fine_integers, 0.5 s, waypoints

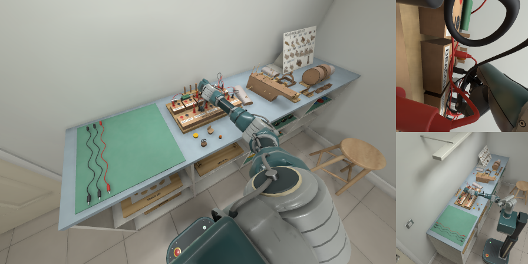R 697 -552 880, 28 -81 -52, 96 29 6, 1, tips 17 34 106, 19 56 108, 7 44 64, -10 42 58, -22 41 52. Base. Head -36 52. Camera 115 -49 1396, 50 -36 -79, -58 -81 0
69713,-55209,88026,13375,17368,-6843,61,1715,3443,10616,1895,5578,10790,682,4430,6426,-969,4243,5763,-2194,4128,5214,0,0,0,-6207,9005

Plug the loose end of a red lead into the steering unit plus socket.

69614,-54919,87811,13377,17374,-6844,0,1801,4251,10219,1973,4778,10389,683,4501,6350,-1069,4343,5563,-2173,4131,5186,2,-9,0,-6216,9021
